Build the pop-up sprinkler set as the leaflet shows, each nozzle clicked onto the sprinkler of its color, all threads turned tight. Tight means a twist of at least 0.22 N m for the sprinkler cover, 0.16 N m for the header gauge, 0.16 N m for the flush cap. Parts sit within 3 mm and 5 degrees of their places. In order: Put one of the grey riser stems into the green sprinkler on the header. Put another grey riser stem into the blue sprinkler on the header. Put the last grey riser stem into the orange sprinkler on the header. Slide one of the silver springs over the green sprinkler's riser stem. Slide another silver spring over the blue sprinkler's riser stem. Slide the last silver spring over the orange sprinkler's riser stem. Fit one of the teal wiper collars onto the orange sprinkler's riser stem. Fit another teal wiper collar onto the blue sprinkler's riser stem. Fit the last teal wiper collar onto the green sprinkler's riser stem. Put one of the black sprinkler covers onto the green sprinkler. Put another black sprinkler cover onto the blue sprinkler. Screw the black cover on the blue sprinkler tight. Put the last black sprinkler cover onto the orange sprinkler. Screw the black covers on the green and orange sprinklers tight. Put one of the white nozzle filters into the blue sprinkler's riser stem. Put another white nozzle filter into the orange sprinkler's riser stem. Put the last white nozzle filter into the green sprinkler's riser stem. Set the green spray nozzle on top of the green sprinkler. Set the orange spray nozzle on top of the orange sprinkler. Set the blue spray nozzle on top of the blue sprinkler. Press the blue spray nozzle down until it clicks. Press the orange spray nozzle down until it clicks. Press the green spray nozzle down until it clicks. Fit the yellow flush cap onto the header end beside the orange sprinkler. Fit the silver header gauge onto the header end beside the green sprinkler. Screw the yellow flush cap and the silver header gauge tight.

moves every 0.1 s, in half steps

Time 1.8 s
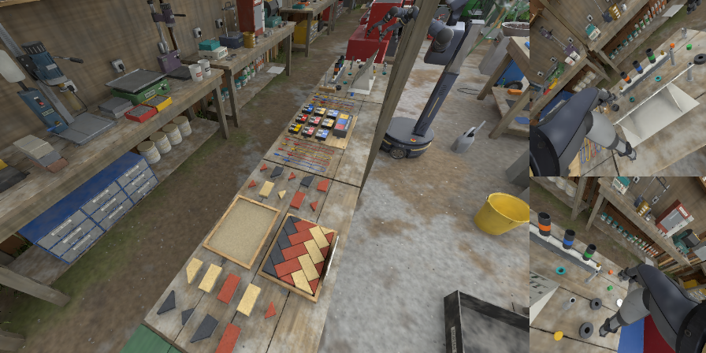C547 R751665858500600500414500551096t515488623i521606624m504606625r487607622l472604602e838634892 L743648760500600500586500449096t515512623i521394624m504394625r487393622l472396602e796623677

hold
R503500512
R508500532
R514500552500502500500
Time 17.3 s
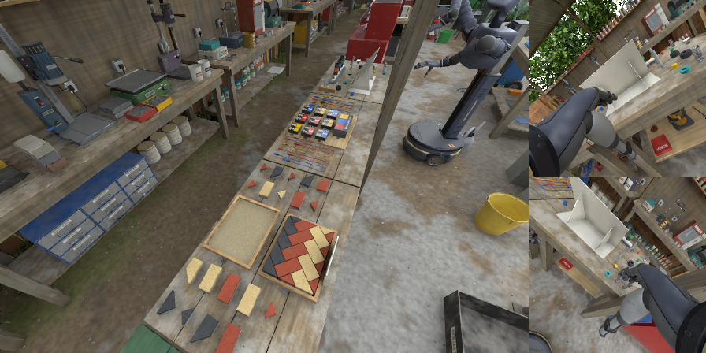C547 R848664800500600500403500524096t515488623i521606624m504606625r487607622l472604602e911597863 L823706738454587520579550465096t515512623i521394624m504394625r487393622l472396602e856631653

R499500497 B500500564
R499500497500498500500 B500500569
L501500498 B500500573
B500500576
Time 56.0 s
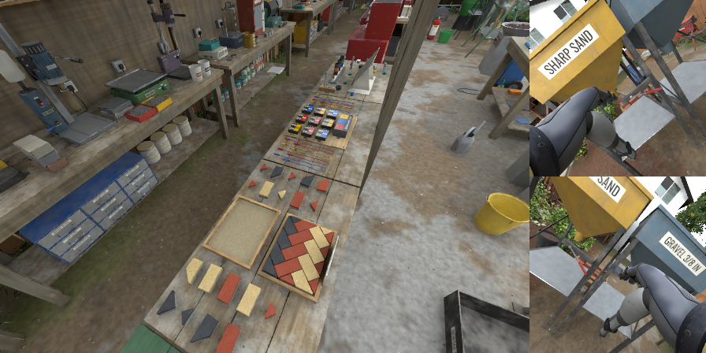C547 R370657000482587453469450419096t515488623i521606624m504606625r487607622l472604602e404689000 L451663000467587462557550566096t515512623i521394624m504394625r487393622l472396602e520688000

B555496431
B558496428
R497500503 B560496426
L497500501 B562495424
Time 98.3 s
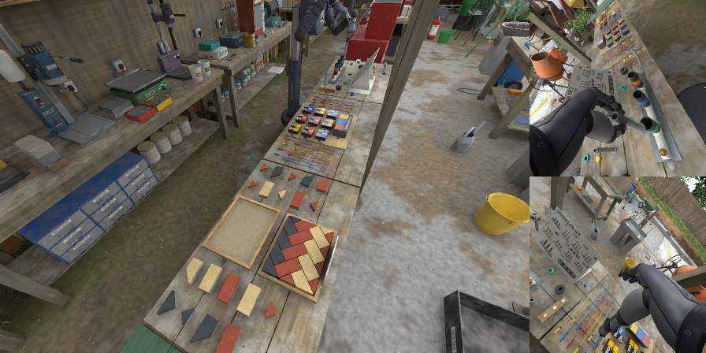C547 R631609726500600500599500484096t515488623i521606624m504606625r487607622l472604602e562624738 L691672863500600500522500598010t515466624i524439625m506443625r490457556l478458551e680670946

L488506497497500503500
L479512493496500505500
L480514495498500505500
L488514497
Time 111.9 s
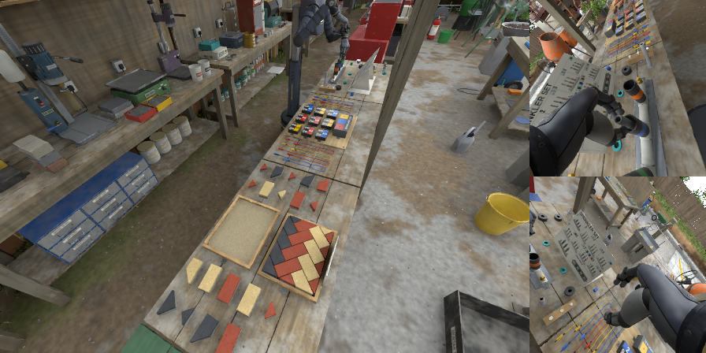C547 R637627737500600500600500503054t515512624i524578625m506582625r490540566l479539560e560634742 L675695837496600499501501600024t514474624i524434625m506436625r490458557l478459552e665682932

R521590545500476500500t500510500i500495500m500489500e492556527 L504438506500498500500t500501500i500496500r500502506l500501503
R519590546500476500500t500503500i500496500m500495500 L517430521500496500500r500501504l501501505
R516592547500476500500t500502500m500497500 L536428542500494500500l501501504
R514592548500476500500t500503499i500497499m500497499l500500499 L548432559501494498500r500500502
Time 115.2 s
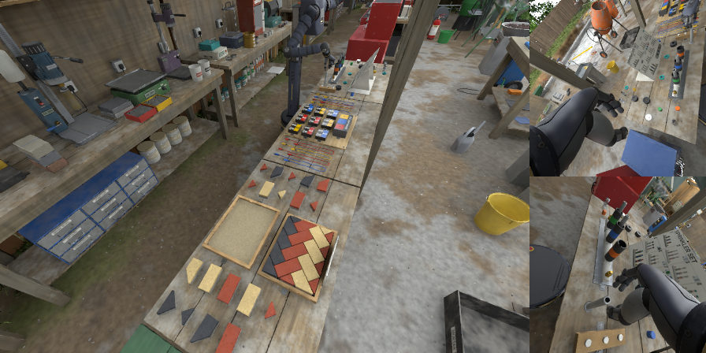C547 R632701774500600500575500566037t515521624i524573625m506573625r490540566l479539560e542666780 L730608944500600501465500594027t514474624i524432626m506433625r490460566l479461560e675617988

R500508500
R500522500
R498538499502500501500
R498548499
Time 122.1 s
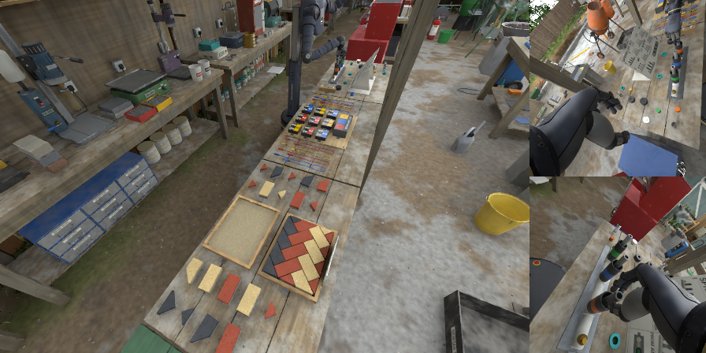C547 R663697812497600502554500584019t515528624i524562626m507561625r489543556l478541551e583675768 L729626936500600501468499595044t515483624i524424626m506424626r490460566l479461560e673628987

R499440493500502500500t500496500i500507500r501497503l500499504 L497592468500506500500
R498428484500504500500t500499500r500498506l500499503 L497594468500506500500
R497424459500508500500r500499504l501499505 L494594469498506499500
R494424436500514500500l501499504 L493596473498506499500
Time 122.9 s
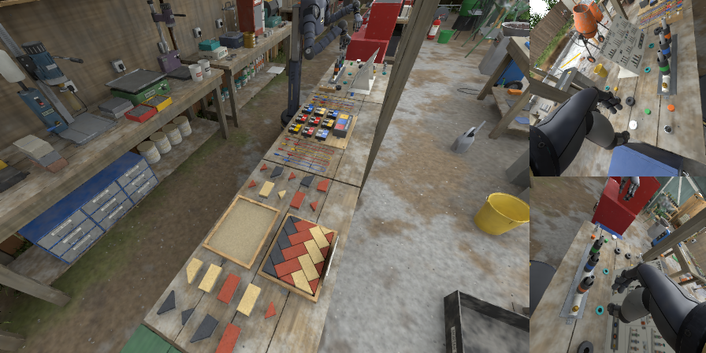C547 R661665788499600503568499573027t515526624i523568626m507568625r490540564l479539559e585663754 L725668926500600500477500597044t515483624i524424626m506424626r490460566l479461560e660653980

R491434417498516499500r500500502 L475594497500506500500
R487434417497516501500 L474596499500504500500
R484434418499516502500e474434455 L471596500500504500500
R482434419500516500500e468434459 L471594500500506500500
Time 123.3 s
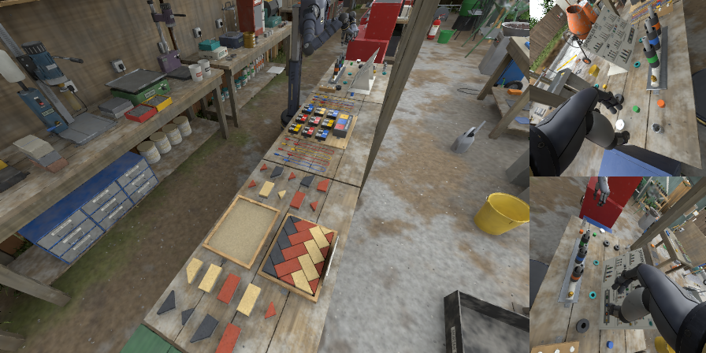C547 R658650770499600502576500564027t515526624i523568626m507568625r490540566l479539559e581652746 L719690926500600500481500598044t515483624i524424626m506424626r490460566l479461560e648662977

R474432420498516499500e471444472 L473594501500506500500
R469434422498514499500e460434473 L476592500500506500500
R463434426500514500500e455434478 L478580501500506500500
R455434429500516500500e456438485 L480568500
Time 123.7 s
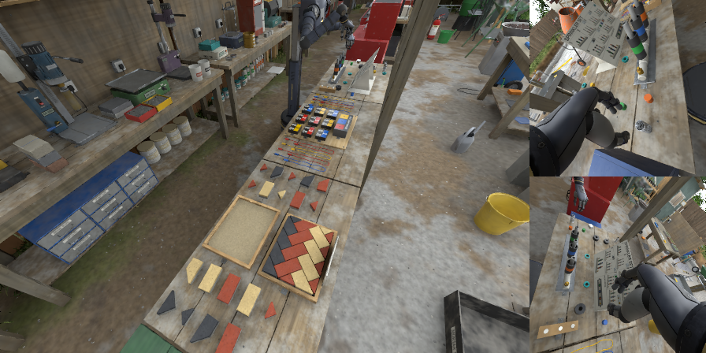C547 R651635753500600502583499555027t515526624i523568626m507568625r490540566l479539559e573638740 L714709926499600500485500599044t515483624i524424626m506424626r490460566l479461560e640667974

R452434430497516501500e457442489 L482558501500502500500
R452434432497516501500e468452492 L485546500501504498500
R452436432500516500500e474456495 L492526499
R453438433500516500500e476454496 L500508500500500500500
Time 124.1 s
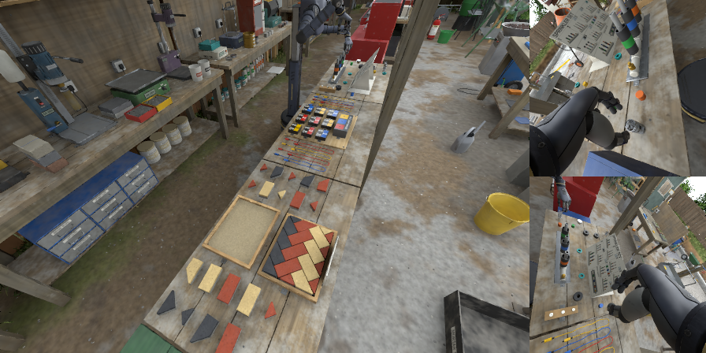C547 R640621738500600502590499544027t515526624i523568626m507568625r490540566l479539559e565628738 L711717926500600500487500599044t515483624i524424626m506424626r490460566l479461560e636669972

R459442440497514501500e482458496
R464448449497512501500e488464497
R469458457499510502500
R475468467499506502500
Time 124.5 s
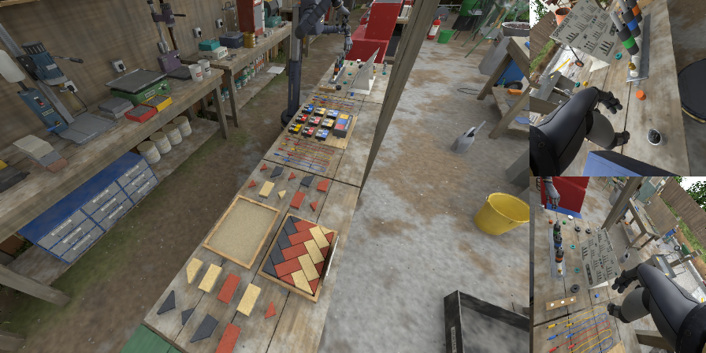C547 R632610727500600501593500537027t515526624i523568626m507568625r490540566l479539559e562619737 L711717926500600500487500599044t515483624i524424626m506424626r490460566l479461560e636669972

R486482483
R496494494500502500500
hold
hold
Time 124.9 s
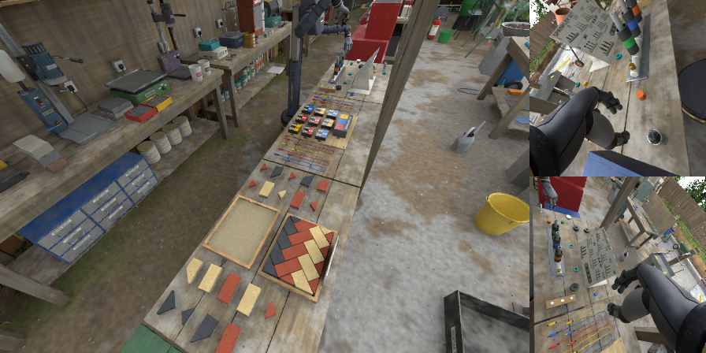C547 R631609725500600501593500536027t515526624i523568626m507568625r490540566l479539559e562617737 L711717926500600500487500599044t515483624i524424626m506424626r490460566l479461560e636669972

L490494508500516500500
L481490518500530500500
L477494522500536500500
L476502524500538500500
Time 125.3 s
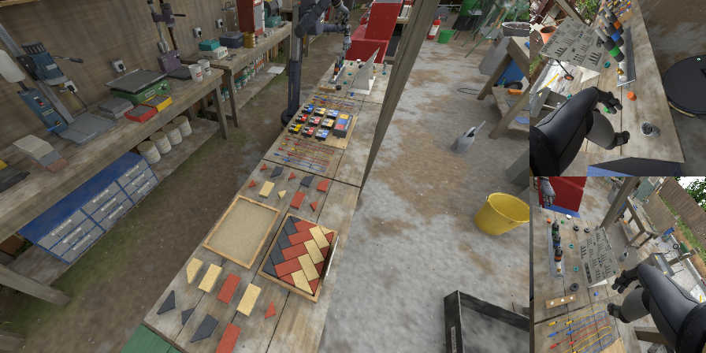C547 R631609725500600501593500536027t515526624i523568626m507568625r490540566l479539559e562617737 L707716930500600500509500600044t515483624i524424626m506424626r490460566l479461560e638666975

L474504523500538500500
L474504523500538500500
L474504523502536501500
L477504522502532501500
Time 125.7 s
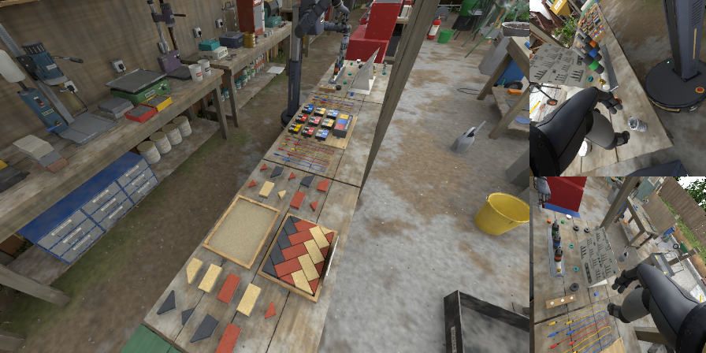C547 R631609725500600501593500536027t515526624i523568626m507568625r490540566l479539559e562617737 L702717935500600500536499593044t515483624i524424626m506424626r490460566l479461560e640661979

L484504515499520502500
hold
hold
hold
L501510498501500498500
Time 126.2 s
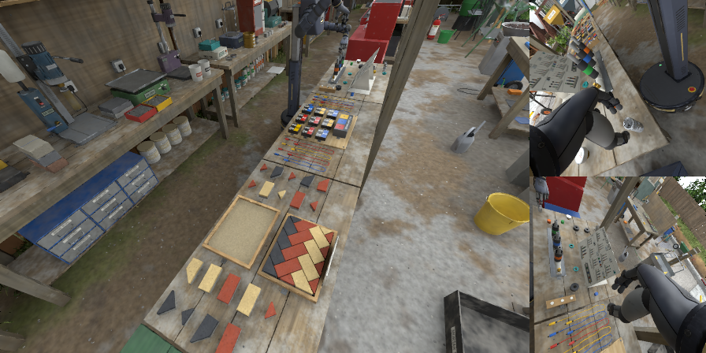C547 R631609725500600501593500536027t515526624i523568626m507568625r490540566l479539559e562617737 L700717936500600500542500591044t515483624i524424626m506424626r490460566l479461560e641660980

L501522498
L501530498
L502534501
L499530502
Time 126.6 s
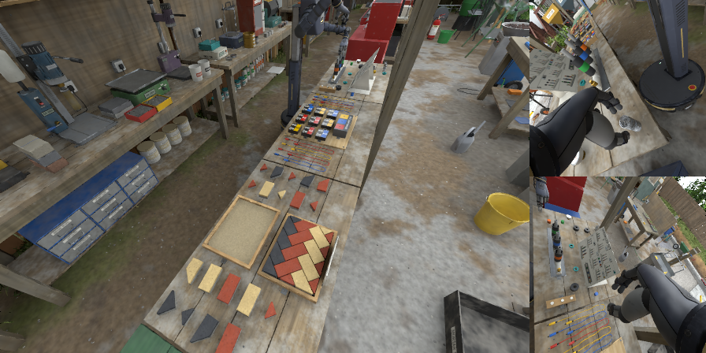C547 R631609725500600501593500536027t515526624i523568626m507568625r490540566l479539559e562617737 L700723936500600500542500591044t515483624i524424626m506424626r490460566l479461560e641662978

L500522500t500495500i500505500m500505500
L500514500t500494500i500506500m500506500
L500506500t500494500i500506500m500506500
L500502500t500495500i500506500m500506500
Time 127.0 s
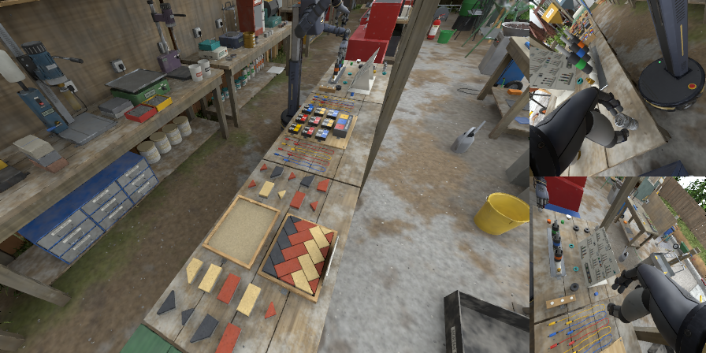C547 R631609725500600501593500536027t515526624i523568626m507568625r490540566l479539559e562617737 L700727936500600500542500591033t515477624i524429626m506430626r490460566l479461560e641663977

Lt500496500i500506500m500506500
Lt500496500i500507500m500506500
Lt500496500i500507500m501506500
Lt499500500i500502500m501506500
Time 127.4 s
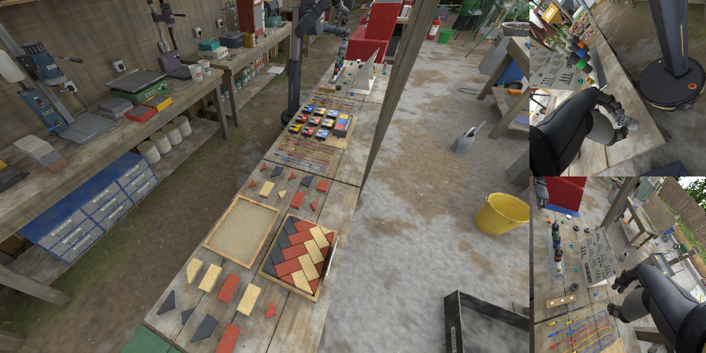C547 R631609725500600501593500536027t515526624i523568626m507568625r490540566l479539559e562617737 L701727936500600500542500591023t515474625i524436626m506437626r490460566l479461560e641663977

Lm500506499
Lt500495499i499505499m500502499
Lt501488497i499507498m499503498r500500498l500500498
Lt501486497i499507498r500500497
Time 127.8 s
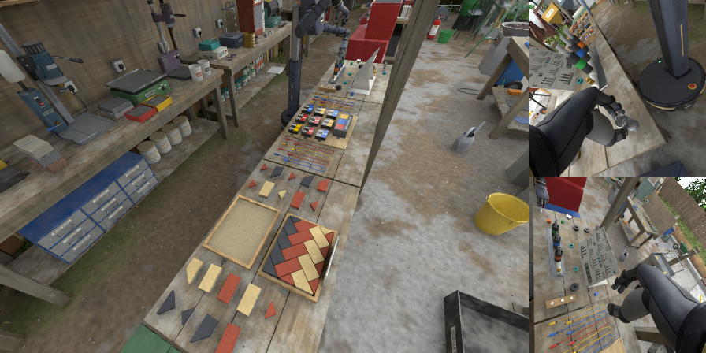C547 R631609725500600501593500536027t515526624i523568626m507568625r490540566l479539559e562617737 L700727936500600500542500591021t514475625i524438626m506439626r490460566l479461559e641663977

Ll501500497
L500496500t502489498i499507498r500500497
L499480497r500500497l501499497
L498462495
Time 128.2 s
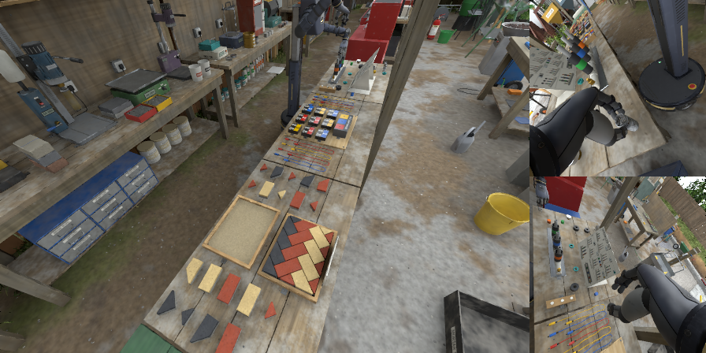C547 R631609725500600501593500536027t515526624i523568626m507568625r490540566l479539559e562617737 L700725936500600500542500591020t514473625i524437626m506440625r491460562l479460556e641662978

L497446481r499500497l500500498
L496434465i498508498l500500498
L494426451502498501500t502489497m500503498r500499497l500500498
L492422439
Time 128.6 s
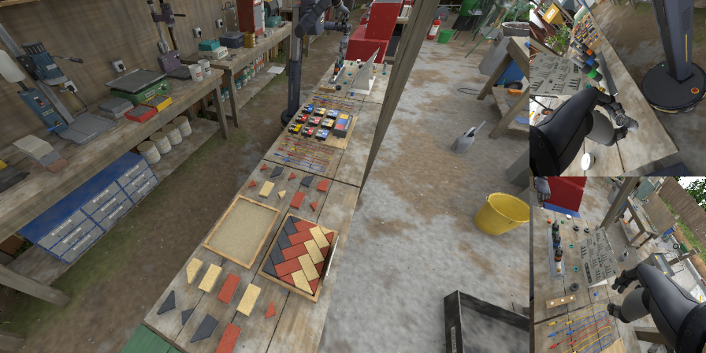C547 R631609725500600501593500536027t515526624i523568626m507568625r490540566l479539559e562617737 L699711929500600501541499591020t514473625i524437626m506440625r490460559l479460553e641660980

L493420433t502488497r500499498l500499498
L491422432497498501500t502487497i499510497m500504499r499499498
L491424432t502486497e535508490
L491424432499498502500m500505499r500499499l500499499e546508486
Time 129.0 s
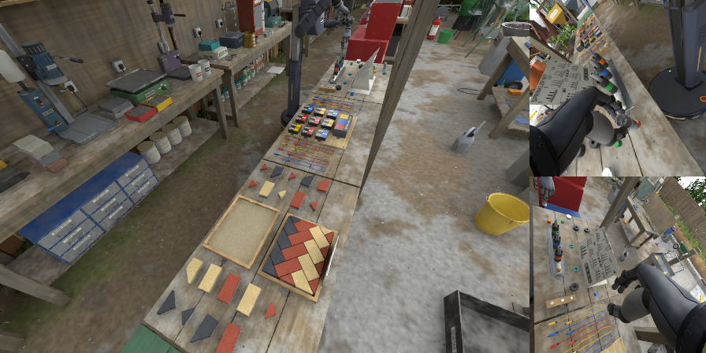C547 R631609725500600501593500536027t515526624i523568626m507568625r490540566l479539559e562617737 L698694914500600500540500592019t514473624i525437626m506440625r490458556l478459551e648660979

L491424432500498500500i497511496r500498499
R500500500 L491424432500498500500t503486496
L490424434499498502500
L491426437
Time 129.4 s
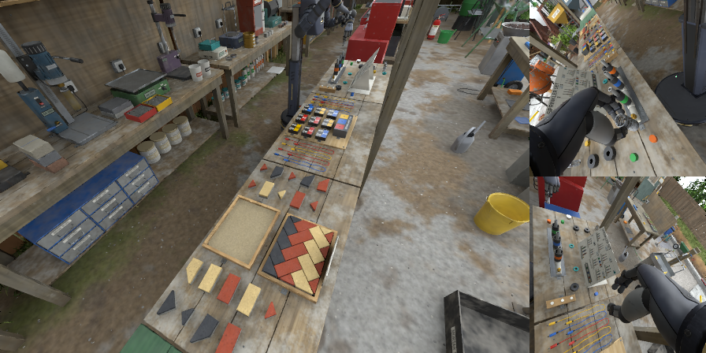C547 R631609725500600501593500536027t515526624i523568626m507568625r490540566l479539559e562617737 L695677899500600501539499592019t515473624i524437626m506441625r490457555l478458551e663659974

L493434442497498501500
L494444449
L494454460500498500500
L494464469500498500500
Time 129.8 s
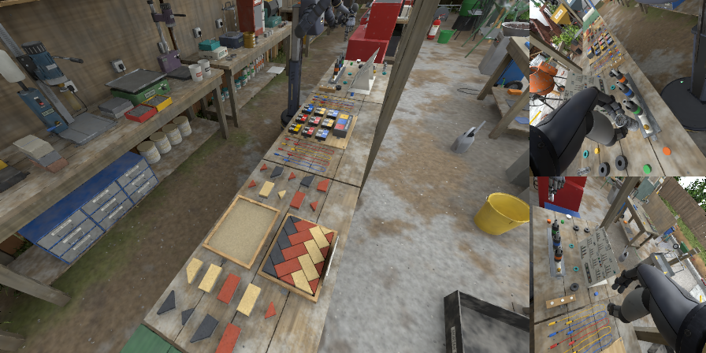C547 R631609725500600501593500536027t515526624i523568626m507568625r490540566l479539559e562617737 L694664888500600501538499593019t515473624i524437626m506441625r490457555l478458551e677658967

L497480483e521490492
hold
hold
hold
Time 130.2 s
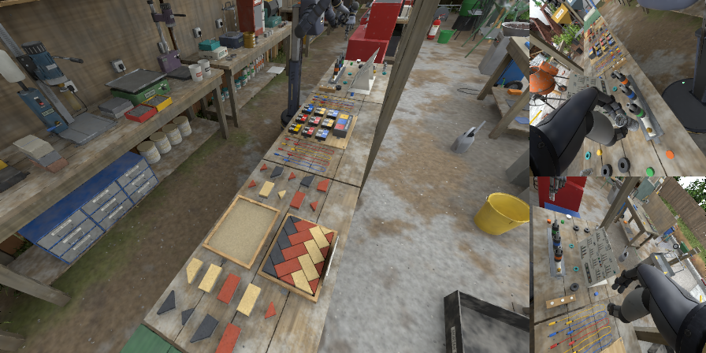C547 R631609725500600501593500536027t515526624i523568626m507568625r490540566l479539559e562617737 L694661885500600501537499593019t515473624i524437626m506441625r490457555l478458551e679656966

hold
R500508500e500508500 L500508500e500508500
R500522500e500520500 L500522500e500522500
R500536500e500534500 L500536500e500536500
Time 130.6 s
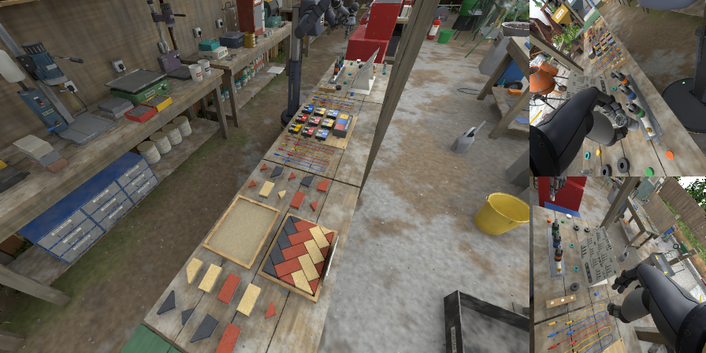C547 R631611725500600501593500536027t515526624i523568626m507568625r490540566l479539559e562620737 L694664885500600501537499593019t515473624i524437626m506441625r490457555l478458551e679659966

R500546500e502546501 L502546501e497544501
R500552500e502554501 L502552501t502486497m500503499e495546502
R500548500e502550501 L500548500e495544502
R500542500e502542501 L498542499e498540499
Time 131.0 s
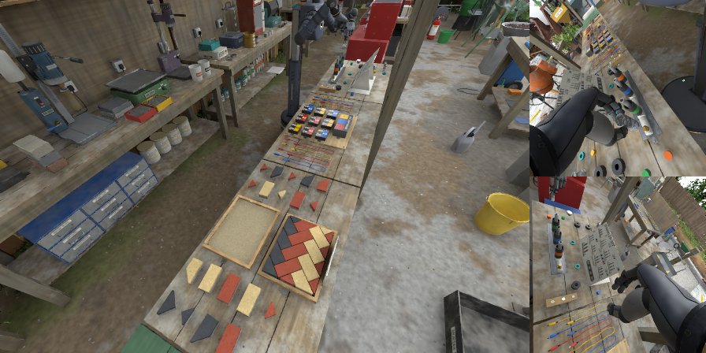C547 R631622725500600501593500536027t515526624i523568626m507568625r490540566l479539559e562631737 L694675886500600501537499593019t515473625i524437626m506441625r490457555l478458551e678669966

R499538502e500538500 L500538500e500538500
R499536502e500536500 L500536500e502538501
R500536500e500536500 L500536500e502538501
R500538500e500538500 L500538500e500540500
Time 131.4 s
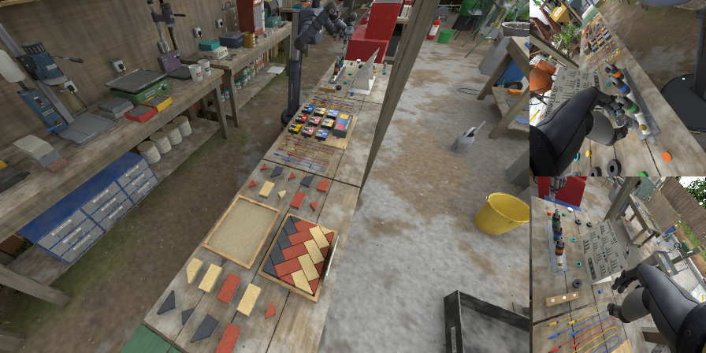C547 R631631725500600501593500536027t515526624i523568626m507568625r490540566l479539559e562640737 L694683885500600501537500593019t515473625i524437626m506441625r490457555l478458551e678677966

R500538500e500538500 L500538500e500540500
R500532500e498530499 L500532500e503538499
R500520500e496518498 L499520502e508530497
L499508502
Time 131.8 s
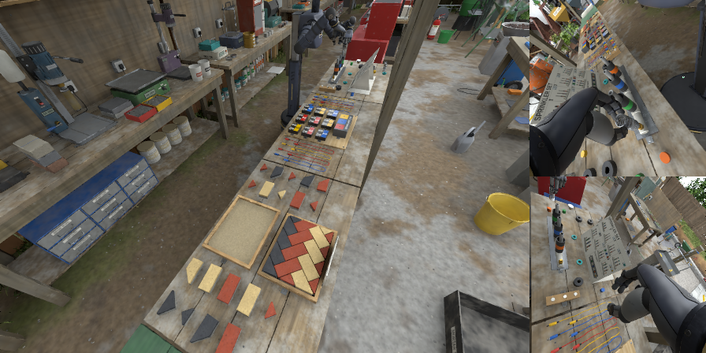C547 R631638725500600501593500536027t515526624i523568626m507568625r490540566l479539559e562646737 L694690885500600501537500593019t515473625i524437626m506441625r490457555l478458551e679685966

hold
hold
hold
R500502500
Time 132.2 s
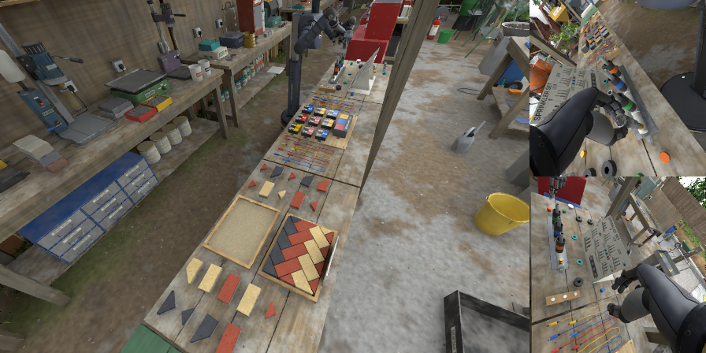C547 R631638725500600501593500536027t515526624i523568626m507568625r490540566l479539559e562646737 L694690886500600501537499593019t515473625i524437626m506441625r490457555l478458551e679685966

L499496497
L500480491
L497466481t501486496m501502499
L496454465e551480470
